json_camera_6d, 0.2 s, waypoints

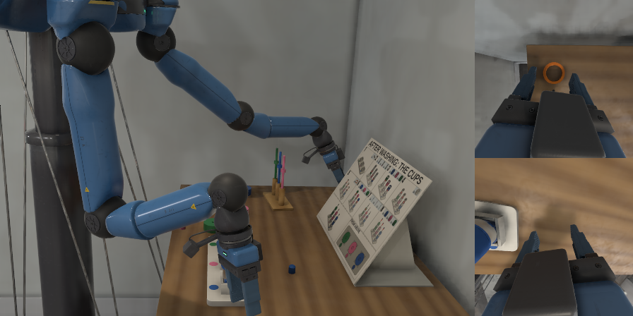R 15 283 952, 14 97 18, 41 10 -91, 64. L 386 84 1784, 45 87 18, -13 26 -96, 68. Base. Camera 586, 3 -96 -27
{"right": {"position": [0.015, 0.283, 0.952], "rotation": [0.903, -0.202, 0.380, 0.406, 0.104, -0.908], "gripper": 0.064}, "left": {"position": [0.386, 0.084, 1.784], "rotation": [0.884, -0.408, -0.230, -0.128, 0.262, -0.956], "gripper": 0.068}, "base": [0.000, 0.000, 0.000]}

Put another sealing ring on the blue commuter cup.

{"right": {"position": [0.015, 0.282, 0.952], "rotation": [0.903, -0.203, 0.380, 0.406, 0.107, -0.908], "gripper": 0.064}, "left": {"position": [0.399, 0.108, 1.786], "rotation": [0.883, -0.408, -0.230, -0.128, 0.263, -0.956], "gripper": 0.068}, "base": [0.000, 0.000, 0.000]}
